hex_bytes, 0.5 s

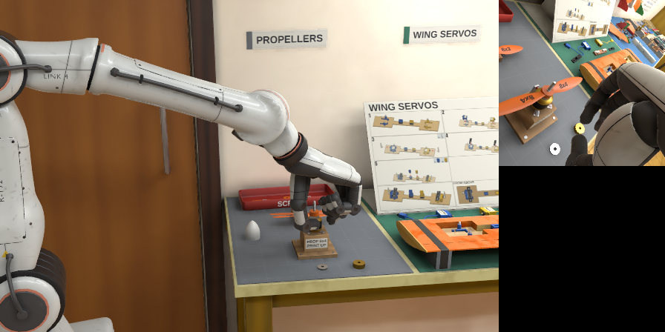R 136 429 965, 6 100 3, 86 -7 50, 8, tips 25 46 154, 25 89 157, 9 61 105, -14 57 94, -30 55 85. Camera 517, -1 29 96, 100 3 0

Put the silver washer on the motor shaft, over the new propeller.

7F77D1A44800800800F0F800800800800800800800800800800800800800800800
